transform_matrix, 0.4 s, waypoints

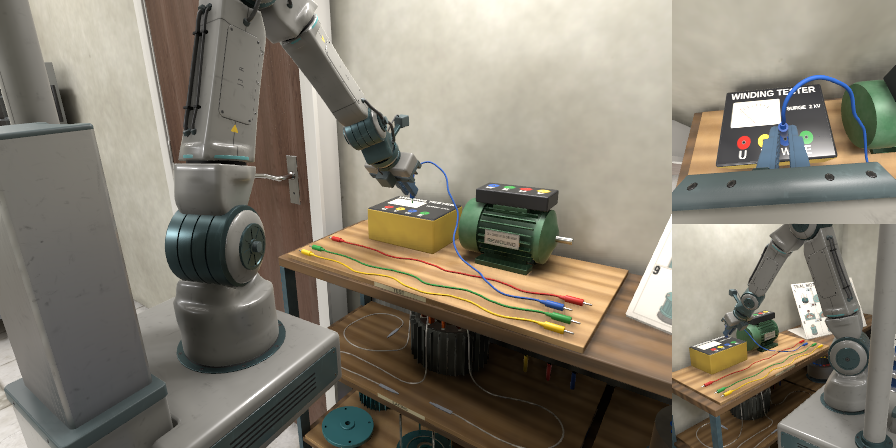R 589 -26 152, 70 -6 -71, -9 -100 0, 10. Camera -292 -500 406, 74 59 -31, 61 -79 -6
matrix: 0.709 -0.090 0.700 0.589 -0.064 -0.996 -0.064 -0.026 0.703 0.000 -0.712 0.152; gripper: 0.010

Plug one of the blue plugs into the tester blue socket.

matrix: 0.709 -0.090 0.699 0.591 -0.064 -0.996 -0.064 -0.026 0.702 0.001 -0.712 0.134; gripper: 0.000
